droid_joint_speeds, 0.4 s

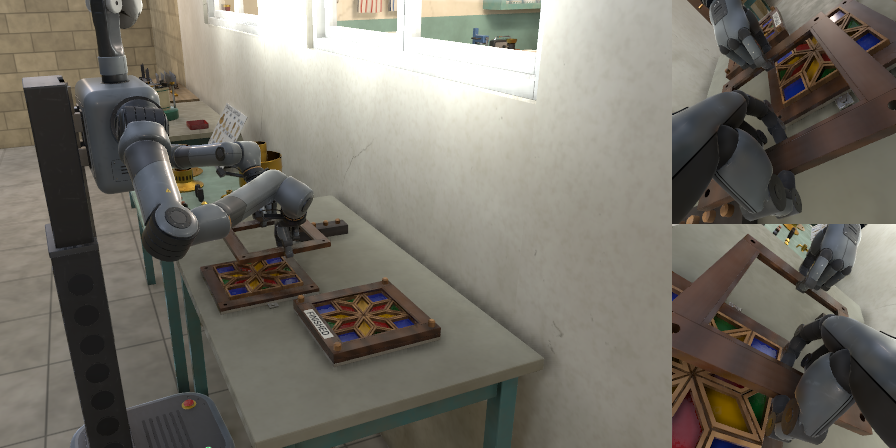R joints -10 59 -11 130 80 -65 -46, 388 -220 887, 1 2 -100, 23 97 3, 16, tips 17 24 108, 26 67 109, 6 45 64, -13 42 57. L joints 20 40 -49 126 54 -65 -19, 401 -4 889, 1 -3 -100, -12 99 -3, 16, tips 16 -24 108, 26 -67 109, 6 -45 63, -13 -42 57. Torso joints 711. Base. Camera -137 -1606 1547, 41 84 -37, 90 -44 -2

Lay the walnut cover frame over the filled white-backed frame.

[-0.59, 0.12, 0.52, 0.08, 0.30, 0.03, -0.38, 0.99, 0.000, 0.000, 0.000, 0.000, 0.000, 0.000, 0.000, 0.000, 0.000, 0.000, 0.000, 0.000, 0.01, -0.26, -0.30, 0.05, -0.41, -0.08, 0.31, 0.99, 0.000, 0.000, 0.000, 0.000, 0.000, 0.000, 0.000, 0.000, 0.000, 0.000, 0.000, 0.000, 0.000, 0.000, 0.000, 0.000]
